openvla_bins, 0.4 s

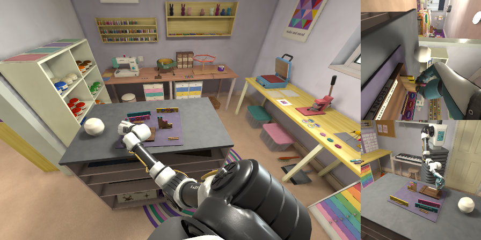R -318 56 818, -14 -7 99, -99 -7 -15, 0, tips 15 39 124, 25 52 126, 7 54 125, -10 42 56, -22 42 51. Base. Head -49 41. Camera 655, 1 -76 -66

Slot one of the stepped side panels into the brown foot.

127 127 131 116 129 127 0 129 127 129 128 128 128 128 128 128 128 128 128 128 128 128 128 128 128 128 128
